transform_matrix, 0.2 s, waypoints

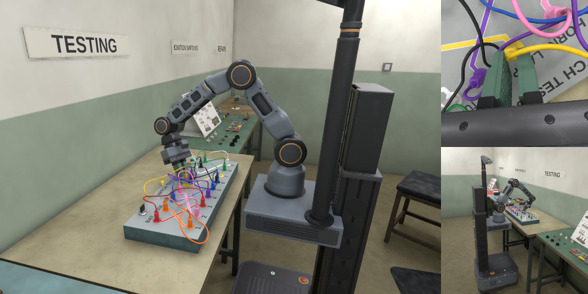R 430 120 94, -44 23 -87, 47 88 0, 11. Base. Camera 35 958 532, 27 -90 -34, -96 -29 2
matrix: -0.769 0.467 -0.437 0.430 0.404 0.884 0.234 0.120 0.495 0.003 -0.869 0.094; gripper: 0.011
base: 0.000 0.000 0.000

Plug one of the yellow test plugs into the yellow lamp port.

matrix: -0.768 0.467 -0.437 0.431 0.403 0.884 0.236 0.120 0.497 0.005 -0.868 0.090; gripper: 0.000
